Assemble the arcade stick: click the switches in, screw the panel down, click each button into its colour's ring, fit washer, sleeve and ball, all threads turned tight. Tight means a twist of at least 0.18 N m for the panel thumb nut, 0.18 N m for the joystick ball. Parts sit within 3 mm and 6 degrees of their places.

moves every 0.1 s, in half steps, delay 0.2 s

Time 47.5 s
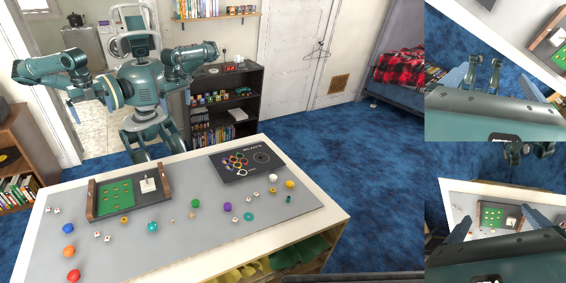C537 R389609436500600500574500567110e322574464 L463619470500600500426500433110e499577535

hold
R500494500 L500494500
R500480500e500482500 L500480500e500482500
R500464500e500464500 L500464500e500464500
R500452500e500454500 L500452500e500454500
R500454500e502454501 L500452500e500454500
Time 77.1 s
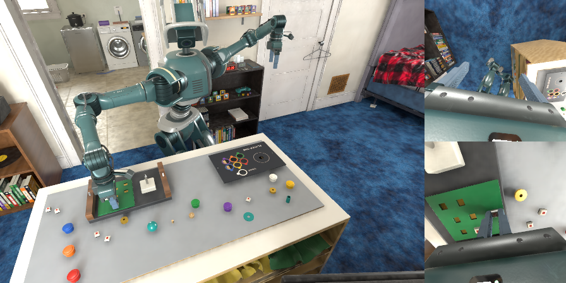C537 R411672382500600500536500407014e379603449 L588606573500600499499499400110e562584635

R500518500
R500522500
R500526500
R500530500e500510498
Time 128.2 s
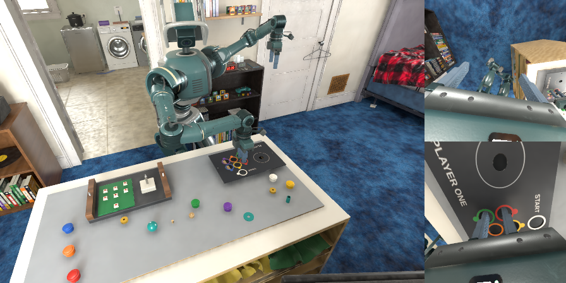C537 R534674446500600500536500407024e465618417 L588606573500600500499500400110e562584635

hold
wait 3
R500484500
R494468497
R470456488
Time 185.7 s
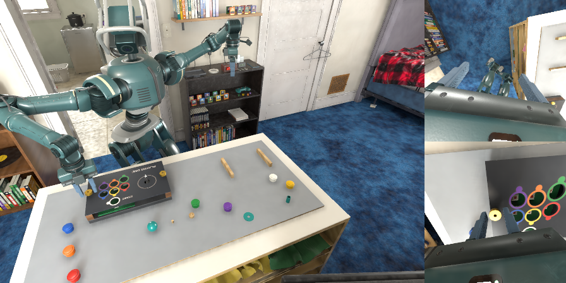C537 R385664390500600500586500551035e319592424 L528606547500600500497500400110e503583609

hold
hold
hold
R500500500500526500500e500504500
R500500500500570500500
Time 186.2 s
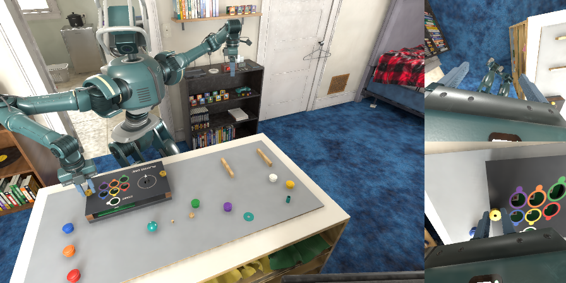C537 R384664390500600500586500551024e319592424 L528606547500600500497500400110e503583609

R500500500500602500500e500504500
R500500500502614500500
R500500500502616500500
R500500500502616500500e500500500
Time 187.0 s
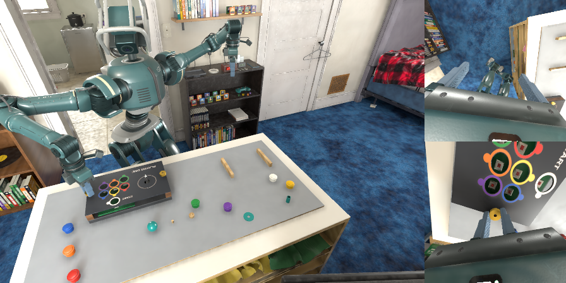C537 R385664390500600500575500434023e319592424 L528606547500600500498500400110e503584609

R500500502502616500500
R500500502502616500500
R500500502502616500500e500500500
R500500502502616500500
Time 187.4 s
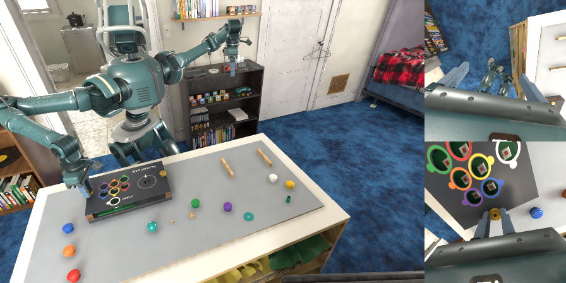C537 R385664390500600499501499400023e319593424 L528606546500600500497500400110e503583610

R500500502502616498500
R500500502502616498500e502500500
R500500502502616498500
R500500502502616498500e498504502
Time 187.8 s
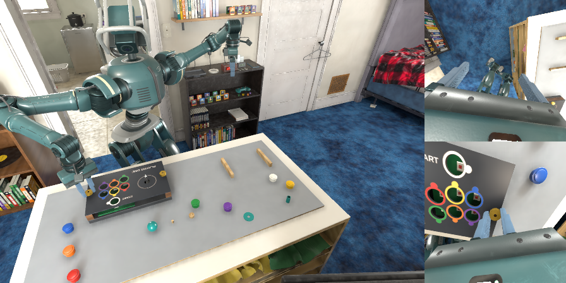C537 R385664390500600499427499432023e319592424 L528606546500600500497500400110e503583609

R500500502502616498500
R500500502502616498500
R500500502502616498500e502500500
R500500502502616500500
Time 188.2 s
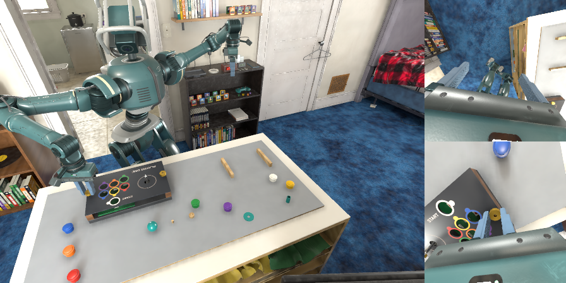C537 R384664390500600499400500509023e319592424 L528606546500600500497500400110e503583609

R500500502502616500500e498508500
R500500502502616498500
R500500502502592498500
R500500502502546500500
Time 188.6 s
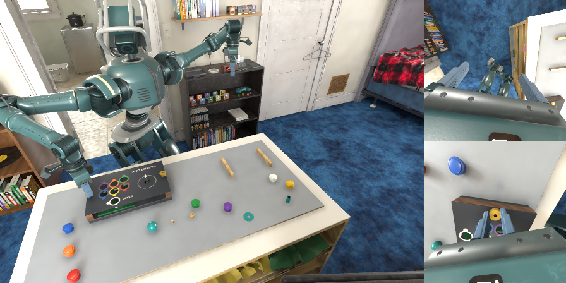C537 R384664390500600499440501580023e319592424 L528606546500600500497500400110e503583609

hold
R500500502502502500500
hold
hold
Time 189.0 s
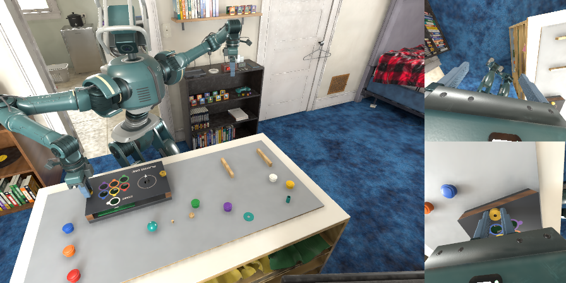C537 R384664390500600499477501597023e319592424 L528606547500600500497500400110e503583610

R500500502502498500511
hold
hold
hold
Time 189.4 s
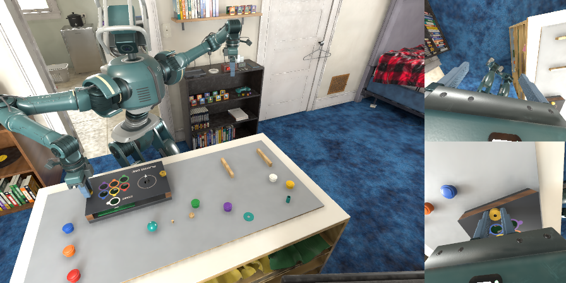C537 R384664390500600500478500598027e319592424 L528606547500600500497500400110e503583610

R500500498500476500500
R500500498498436500500
R500500500498406500500e500502502
R500500500500394500500
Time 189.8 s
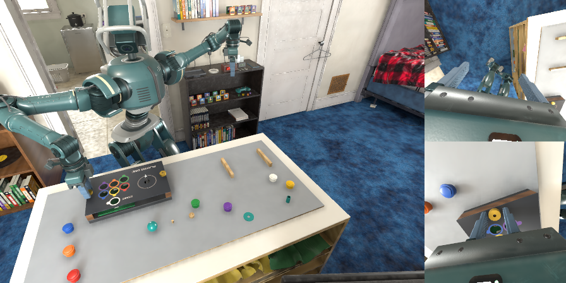C537 R384664390500600500476500597034e319592424 L528606547500600500497500400110e503583610

R500500500500392500500e500504500
R500500500498394500500
R500500500498394500500
R500500500500392500500e498506500
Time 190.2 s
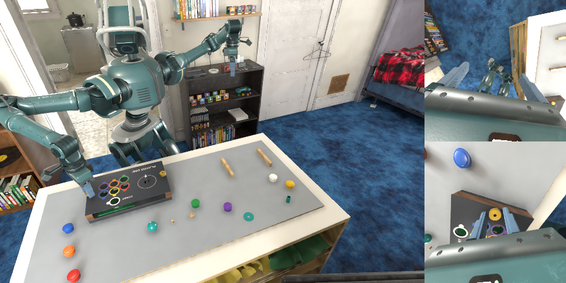C537 R384664390500600500415500553034e319592424 L528606547500600500497500400110e503583609

R500500500500392500500
R500500500498394500500
R500500500498394500500
R500500500500392500500e500500500
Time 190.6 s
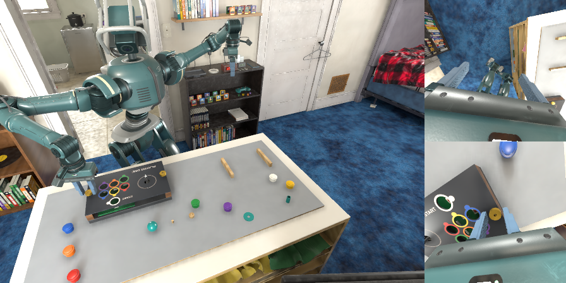C537 R385664390500600500402500479034e319593424 L528606547500600500497500400110e503583609

R500500500500392500500
R500500500498394500500e498504502
R500500500498394500500
R500500500500392500500
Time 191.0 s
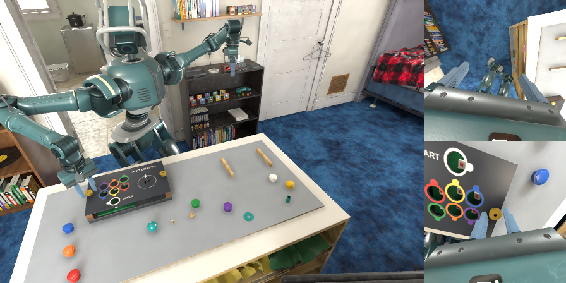C537 R384664390500600500437500422034e319592424 L528606547500600500498500400110e503583609

R500500500500392500500e500502500
R500500500500394500500
R500500500498394500500
R500500500498392500500e500504500
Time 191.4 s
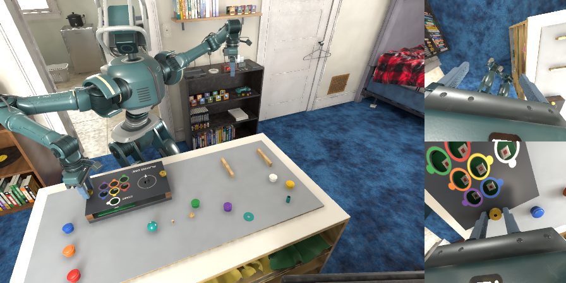C537 R384664390500600500519500402034e319592424 L528606547500600500498500400110e503583609

R500500500500392500500
R500500500500394500500
R500500500500394500500e500500500
R500500500498392500500
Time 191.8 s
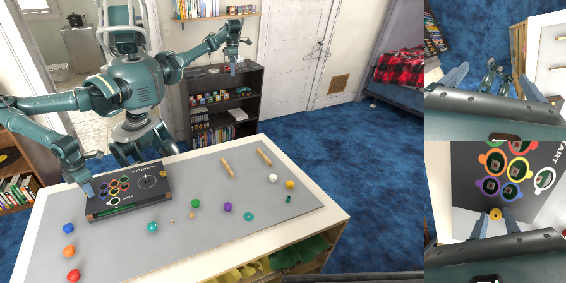C537 R384664390500600500582500443034e319593424 L528606547500600500497500400110e503583609

R500500500498392500500
R500500500500394500500e500502498
R500500500500416500500
R500500500500458500500
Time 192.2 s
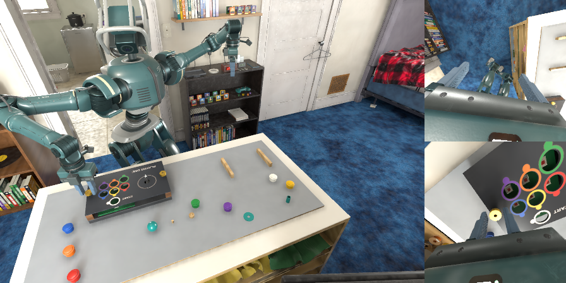C537 R384664390500600500600500506034e319592424 L528606547500600500497500400110e503583609

R500500500500488500500
R500500500
R500500500500500500466
hold
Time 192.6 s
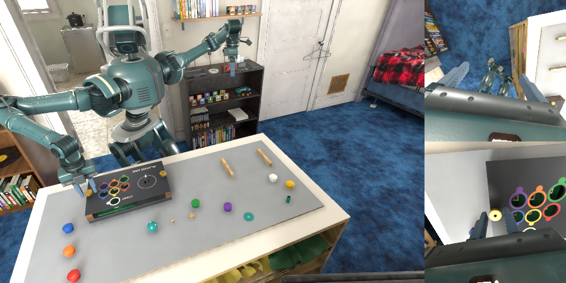C537 R384664390500600500586500552034e319593424 L528606547500600500497500400110e503583610

hold
hold
R500500500500526500500
R500500500500570500500
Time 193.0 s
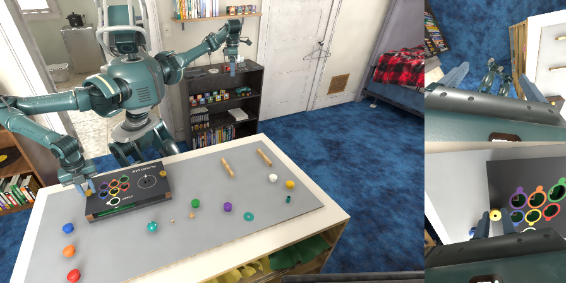C537 R384664390500600500586500552025e319593424 L528606547500600500497500400110e503583610

R500500500500602500500e502500500
R500500500502614500500
R500500500502616500500e502504498
R500500500502616500500
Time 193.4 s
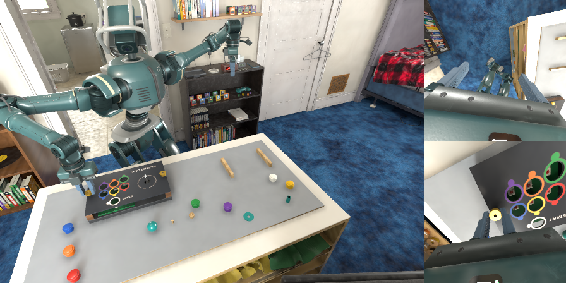C537 R384664390500600500598500522024e319592424 L528606547500600500497500400110e503583609

R500500500500616500500e500502500
R500500500502616500500
R500500500502616500500e498504500
R498500500502616500500
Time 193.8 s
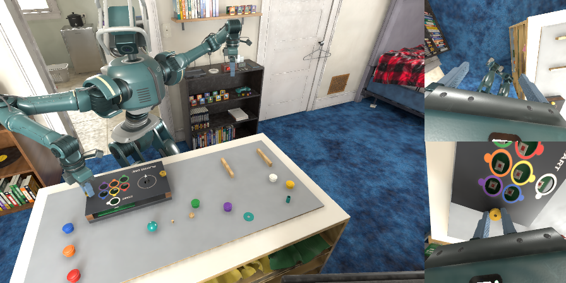C537 R385664390500600500576499435024e319592424 L528606547500600500497500400110e503583609

R498500500502616500500
R498500502502616500500e500504500
R498500502502616500500
R500500502502616500500
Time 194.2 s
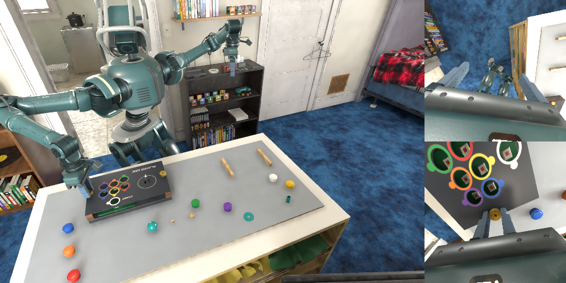C537 R385664390501600499502499400024e319592424 L528606547500600500497500400110e503583609

R500500502504616501500e500502498
R500500502504616501500
R500500502504616499500
R500500502502616498500e500498502
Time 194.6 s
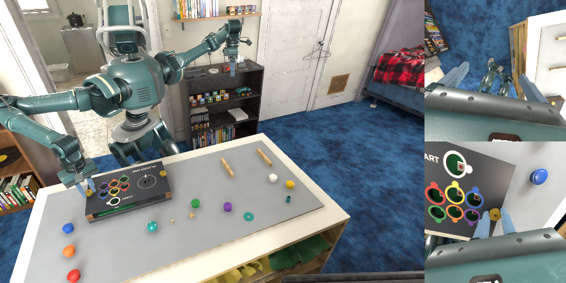C537 R385664390500600499427499431024e319592424 L528606547500600500498500400110e503583610

R500500502502616498500
R500500502502616498500e498502502
R500500502502616498500
R500500502502616500500e500500500
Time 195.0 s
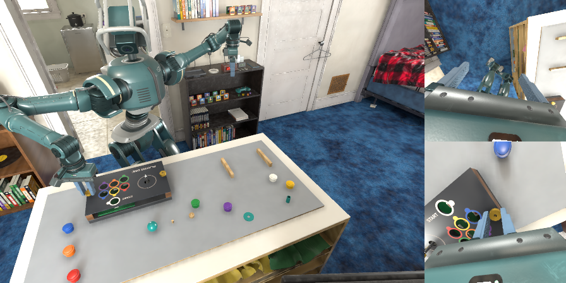C537 R384664390500600499400500508024e319592424 L528606547500600500497500400110e503583609

R500500502502616500500
R500500502502616500500e498504502
R502500502502592500500
R502500502500548500500
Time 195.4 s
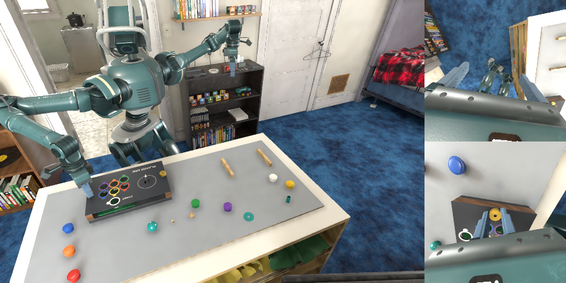C537 R384665390500600500439500579024e319592424 L528606547500600500497500400110e503584609

hold
hold
hold
R500500500
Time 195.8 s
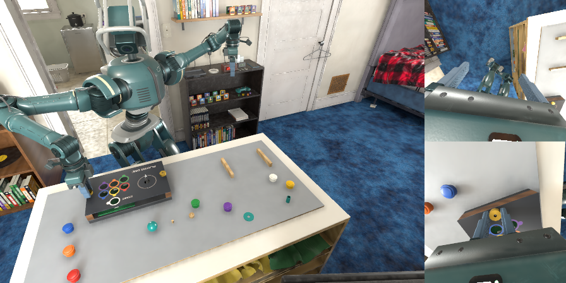C537 R384665390500600499477501597024e319592424 L528606546500600500497500400110e503583609

R500500500500498500510
hold
hold
hold
R500500500500492500500
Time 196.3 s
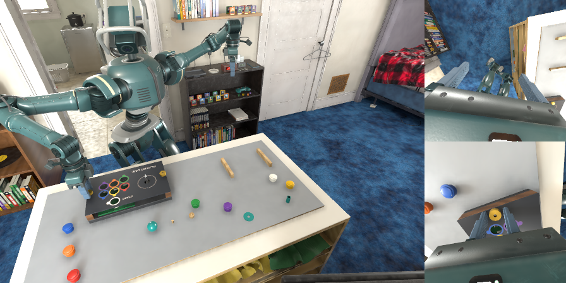C537 R384665390500600499477501597034e319592424 L528606547500600500497500400110e503583609

R500500500500456500500
R500500500500414500500e500502500
R500500500500394500500
R500500500500390500500
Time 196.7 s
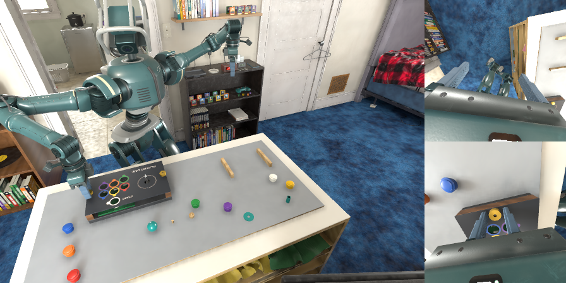C537 R384665390500600499465500594034e319592424 L528606547500600500497500400110e503583609

R500500500500388500500e498504500
R500500500498388500500
R500500498498388500500
R500500500500388500500e500500500
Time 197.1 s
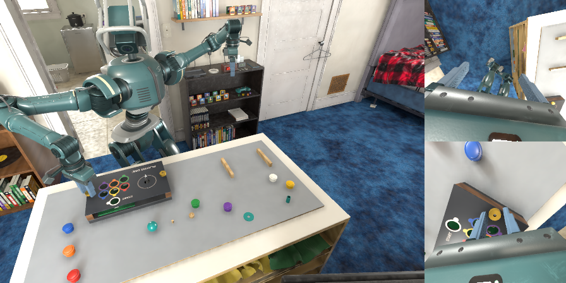C537 R384665390500600500409500541034e319592424 L528606547500600500497500400110e503583609

R500500500500390500500
R500500500498390500500
R500500500498388500500e498504502
R500500500500388500500
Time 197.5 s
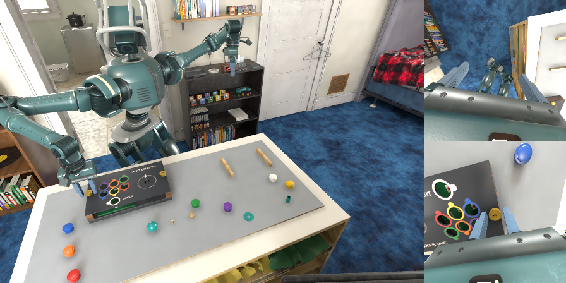C537 R384665390500600500411500454034e319592424 L528606547500600500497500400110e503583609

R500500500500388500500
R500500500500388500500e500500500
R500500500500390500500
R500500500500390500500
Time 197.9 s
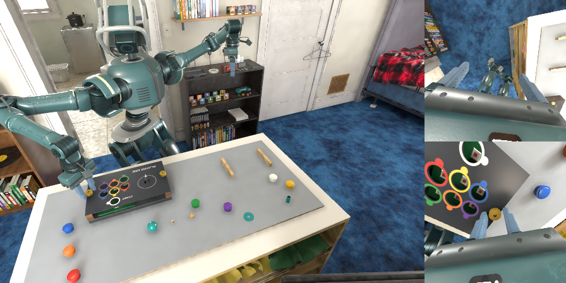C537 R384665390500600500472500404034e319592424 L528606547500600500497500400110e503583610

R500500500498388500500e498504502
R500500500498388500500
R500500500500388500500
R500500500500388500500
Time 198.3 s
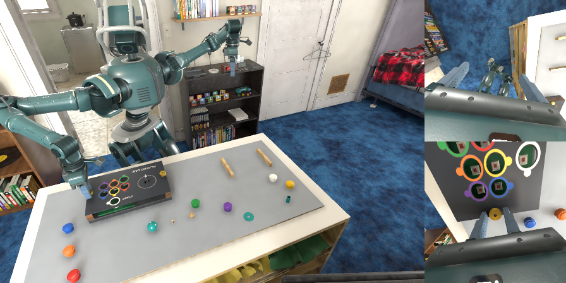C537 R384665390500600499550499413034e319593424 L528606547500600500497500400110e503583609

R500500500500390500500e498504502
R500500500500396500500
R500500500500434500500
R500500500500474500500
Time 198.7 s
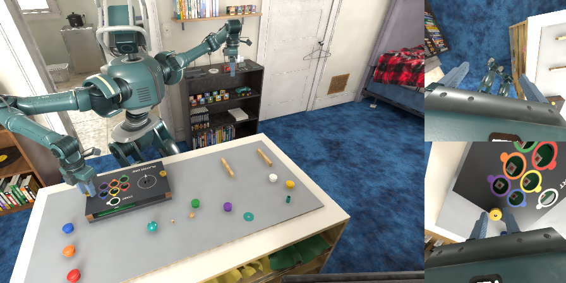C537 R384665390500600500594500466034e319592424 L528606547500600500498500400110e503583610

hold
R500500500500500500465
hold
hold
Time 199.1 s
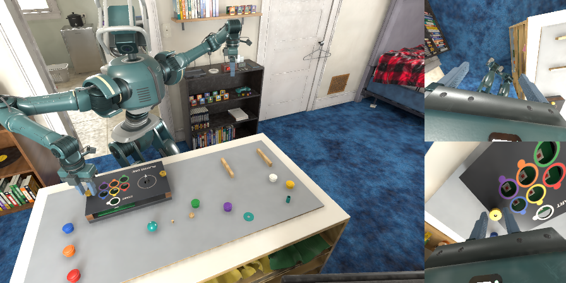C537 R384665390500600500600500495034e319593424 L528606547500600500497500400110e503583609

hold
R500500500500508500500
R500500500500546500500
R500500500500588500500e498504502
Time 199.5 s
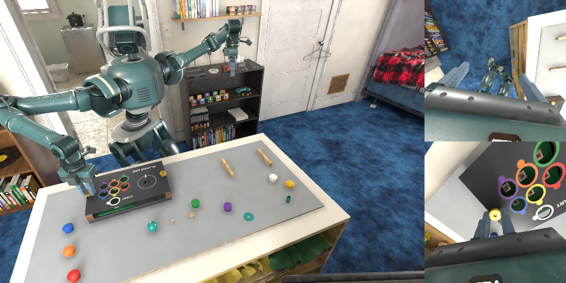C537 R384665390500600500600500494023e319593424 L528606547500600500497500400110e503583609

R498500500500612500500
R498500500502616500500
R498500500502616500500e500500500
R500500500502616500500
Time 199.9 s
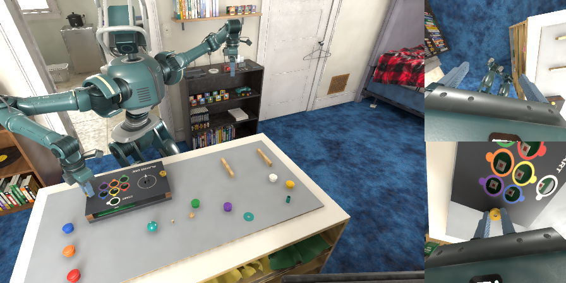C537 R385665390500600500578500437023e319593424 L528606547500600500497500400110e503583609

R498500500502616500500
R498500500502616500500e500502500
R498500500502616500500
R498500500502616500500
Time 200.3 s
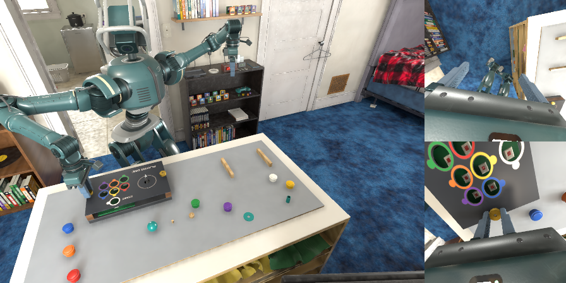C537 R385665390501600500505500400023e319592424 L528606547500600500497500400110e503583609

R498500500502616500500e500500500
R498500500502616500500
R498500500502616500500e502502498
R500500500502616500500
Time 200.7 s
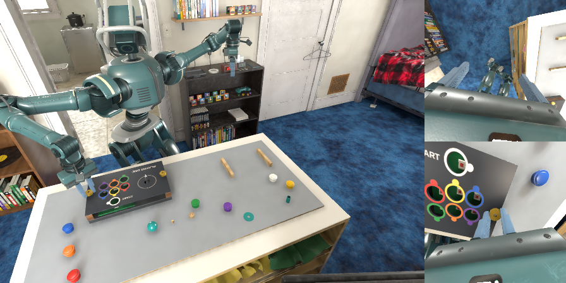C537 R385665390500600499430500429023e319592424 L528606547500600500498500400110e503583610

R500500500502616500500e500502498
R500500500502616498500
R498500500502616498500e498506502
R498500500502614498500
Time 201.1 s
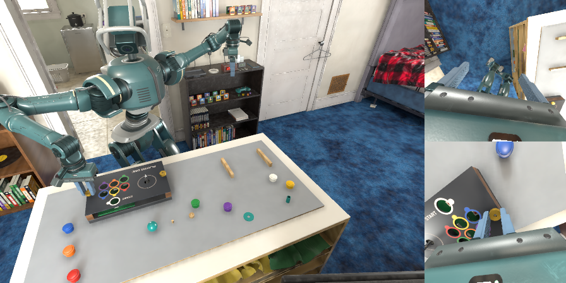C537 R384665390500600499400500505023e319592424 L528606547500600500497500400110e503583609

R500500500502596500500
R500500500502578500500
R500500500500570500500
R500500500500486500500e500500500
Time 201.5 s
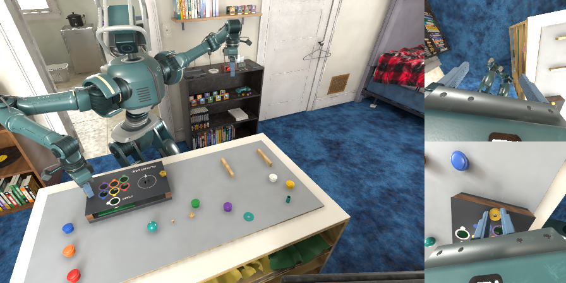C537 R384665390500600500429500571023e319592423 L528606547500600500497500400110e503583610

hold
hold
hold
hold
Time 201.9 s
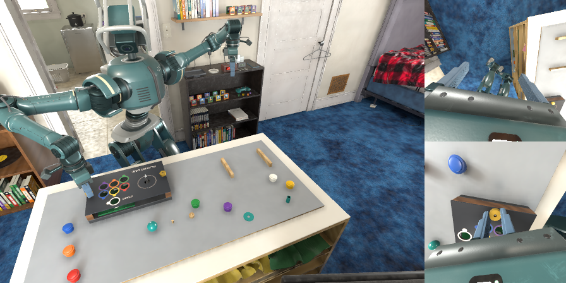C537 R384665390500600500430500571023e319592423 L528606547500600500497500400110e503583610

R500500500500516500500
R500500500500530500500
R500500500500526500500
hold
hold
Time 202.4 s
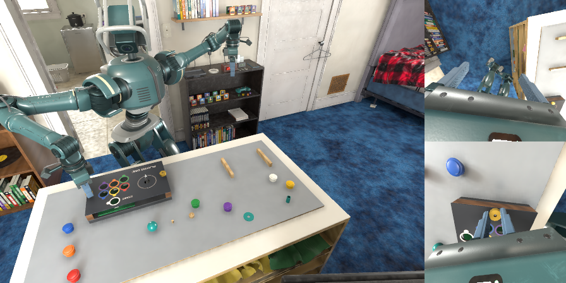C537 R384665390500600500436500577023e319592423 L528606547500600500497500400110e503583610

R500500500500502500511
hold
hold
hold
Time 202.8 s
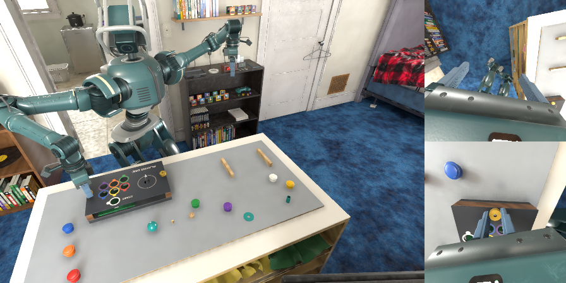C537 R384665390500600500440500580028e319592423 L528606547500600500497500400110e503583610

R500498500
R500486500
R501472494
R507468469
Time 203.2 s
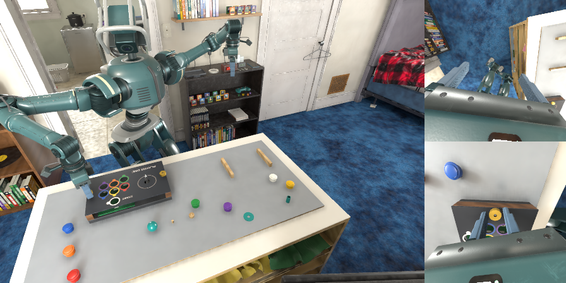C537 R384664390500600500440500580034e319592423 L528606547500600500497500400110e503583610

R515472436
R523488400e540524442
R526504379
R530514369
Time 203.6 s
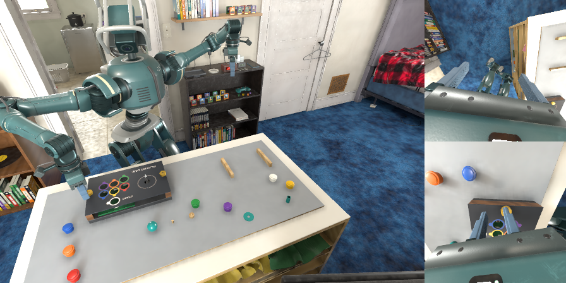C537 R386659383500600500440500580034e321593420 L528606547500600499497499400110e503583610

R528518369
R528522369
R528524371
R527524377496500501500
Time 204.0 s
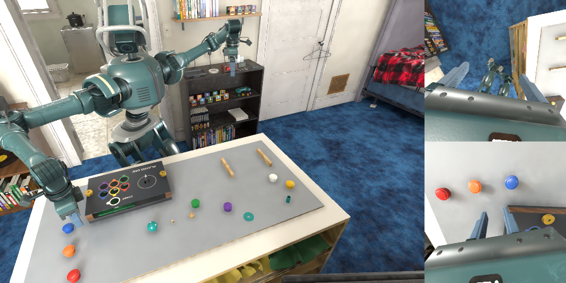C537 R393661354500600501440499580034e335598406 L528606547500600499497499400110e503583610

R523522386
R520520406
R514520427
R507520457
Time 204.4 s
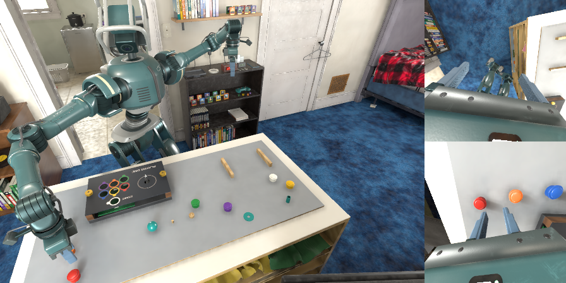C537 R398666330500600501440499580034e355605394 L528606547500600499497500400110e503583610

R503520480
R499514494
hold
hold
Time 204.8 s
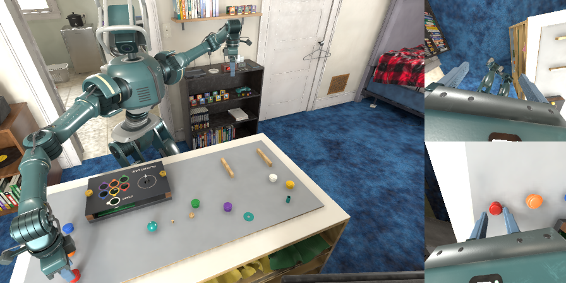C537 R400670322500600500440500580034e367609390 L528606547500600500497500400110e503583610

hold
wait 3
R500510502
R499518504
R499520504
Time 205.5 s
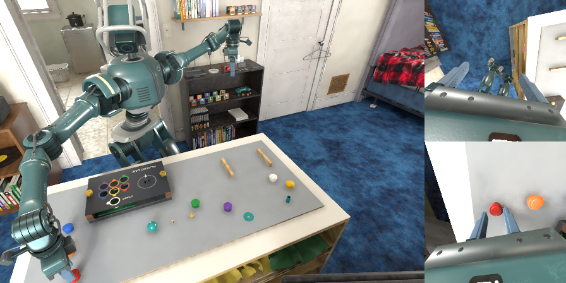C537 R400670322500600500440500580034e367609390 L528606547500600500497500400110e503583610

R500516502
hold
hold
R500500500
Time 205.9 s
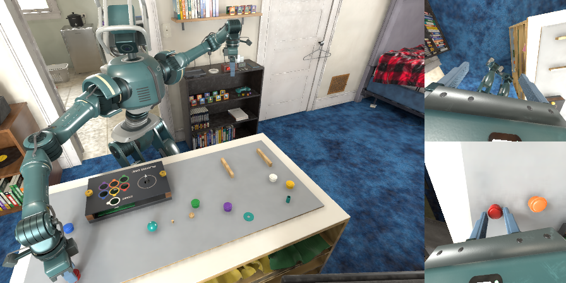C537 R400674323500600500440500580034e367610390 L528606547500600500497500400110e503583610

R500500500500500500466
hold
hold
hold
hold
